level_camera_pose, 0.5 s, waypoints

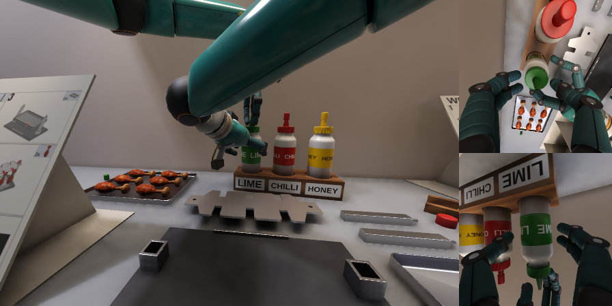R 51 75 424, 47 46 75, -84 -2 54, 71, tips 0 -45 146, 12 43 147, -12 43 147. L 67 -11 448, 0 100 0, 3 0 -100, 45, tips 0 32 145, 12 -31 147, -12 -28 146. Base. Head 37 11. Camera 190, 0 19 98, 100 0 0
R513519356547546575416498554071t500500500i500500500m500500500 L517497362500600500503500400045t500500500i500500500m500500500 B500500500 E500500

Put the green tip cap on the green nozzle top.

R520513336533542585407497537082t500494500i500506500m500506500 L501493364500600500503500400048t500501500m500497500
